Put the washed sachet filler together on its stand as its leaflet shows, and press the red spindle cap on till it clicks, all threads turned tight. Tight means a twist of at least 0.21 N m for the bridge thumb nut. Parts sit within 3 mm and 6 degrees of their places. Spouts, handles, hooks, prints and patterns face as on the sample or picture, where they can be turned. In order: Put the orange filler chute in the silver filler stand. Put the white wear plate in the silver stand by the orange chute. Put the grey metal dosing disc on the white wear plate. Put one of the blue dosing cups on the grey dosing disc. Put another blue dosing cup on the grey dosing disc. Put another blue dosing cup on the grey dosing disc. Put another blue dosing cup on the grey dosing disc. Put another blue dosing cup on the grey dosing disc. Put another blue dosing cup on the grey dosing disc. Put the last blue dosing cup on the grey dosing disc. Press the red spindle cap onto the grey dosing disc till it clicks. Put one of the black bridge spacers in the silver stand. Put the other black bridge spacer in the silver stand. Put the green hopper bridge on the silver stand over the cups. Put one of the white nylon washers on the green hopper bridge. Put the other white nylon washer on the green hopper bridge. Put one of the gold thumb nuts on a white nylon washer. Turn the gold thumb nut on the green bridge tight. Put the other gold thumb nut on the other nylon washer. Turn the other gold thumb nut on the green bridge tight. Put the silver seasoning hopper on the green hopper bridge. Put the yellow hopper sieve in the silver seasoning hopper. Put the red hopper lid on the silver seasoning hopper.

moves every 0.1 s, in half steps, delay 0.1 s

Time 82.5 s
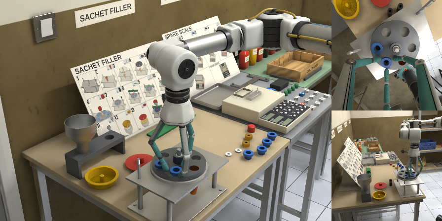C527 R501659486500600500598501482041t500473699i524513699m477513699e570582540

R518436513
R532438530i502501500
R552452553500498500500
R569470572
R583496585500496498500
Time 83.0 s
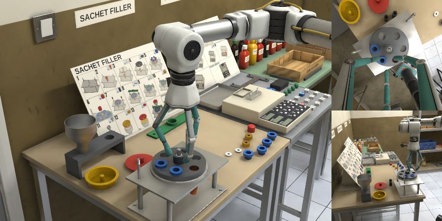C527 R505649491499600500598501482047t500470699i526515699m474515699e576577544

R588518590500496498500
R590536592500496498500
R590544592500496500500
R590548592500496500500
R590548592500496500500
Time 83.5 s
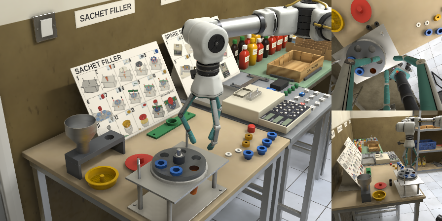C527 R523653510500600500599500485047t500470699i526515699m474515699e600577553

R588548592
R588550592500496498500
R588550592
R590550592500496500500
R590548592e599488488
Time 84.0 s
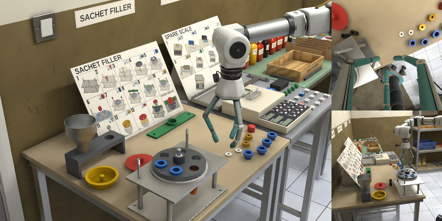C527 R542664530500600500599500488047t500470699i526515699m474515699e625577555

R588548590502496500500e593488487
R582554583e573492488
R569558570e555492489
R547564546500498500500e525500496
R525562522
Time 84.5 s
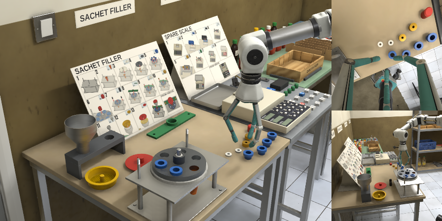C527 R559675549500600500600500490047t500470699i526515699m474515699e644574552

R509544506
R502522500
hold
hold
R503498496
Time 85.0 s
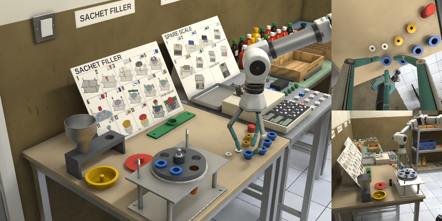C527 R563684552500600500600500491047t500470699i526515699m474515699e644575552

hold
R503502496
R503510496
R501518494t500504500i496498500m504498500
R501524494
R501520496i496498500m504498500
